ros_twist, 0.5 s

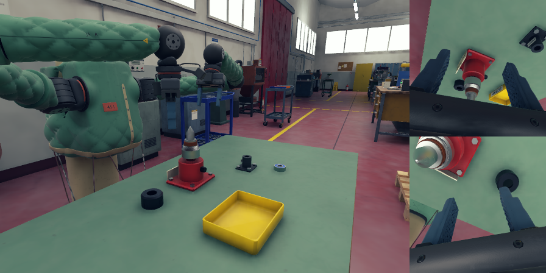R 694 -217 210, 0 0 -100, 70 -72 0, 55. L 603 108 227, 9 -33 -94, 97 26 0, 70. Base. Camera 1147 -707 337, -55 80 -25, 82 57 -1

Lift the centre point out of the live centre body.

right_twist: {linear: {x: 0.002, y: 0.151, z: -0.062}, angular: {x: -0.01, y: 0.01, z: 0.08}}
right_gripper: {position: 0.055}
left_twist: {linear: {x: 0.000, y: 0.003, z: 0.000}, angular: {x: 0.00, y: 0.00, z: 0.00}}
left_gripper: {position: 0.070}
cmd_vel: {linear: {x: 0.000, y: 0.000}, angular: {z: 0.000}}
